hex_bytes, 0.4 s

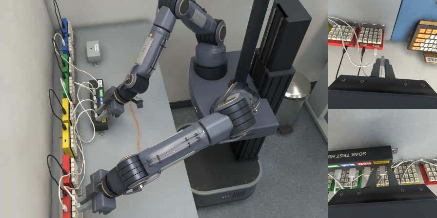R -250 1053 785, -70 71 -13, 18 0 -98, 26. L -232 936 370, -70 71 -13, 19 1 -98, 12. Base. Camera 1123, 0 79 61, 100 0 0

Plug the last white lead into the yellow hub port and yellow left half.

8347125F77AA8F463FC3A7D859A7F4800800800FFF800800800
